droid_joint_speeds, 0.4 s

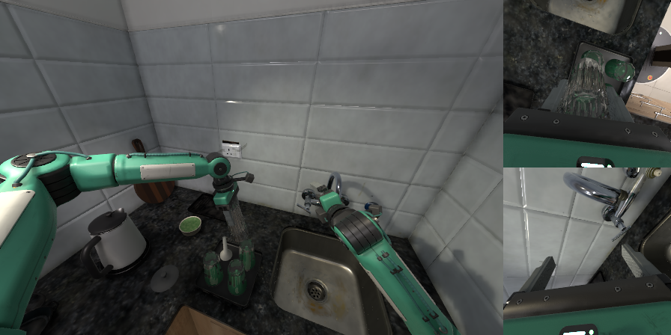R joints 33 28 -30 129 6 -80 102, 632 -172 321, 94 10 -33, -25 -45 -86, 110. L joints 103 38 -105 99 107 -71 -37, 594 127 251, -2 -22 -97, -100 9 0, 62. Torso joints 738. Base. Camera 147 11 696, 87 10 -47, 12 -99 0

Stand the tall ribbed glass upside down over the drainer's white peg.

[0.07, 0.00, -0.02, -0.02, 0.02, -0.07, -0.07, 0.00, 0.14, 0.00, -0.18, 0.04, -0.20, -0.23, 0.03, 0.58, 0.000, 0.000, 0.000, 0.000]
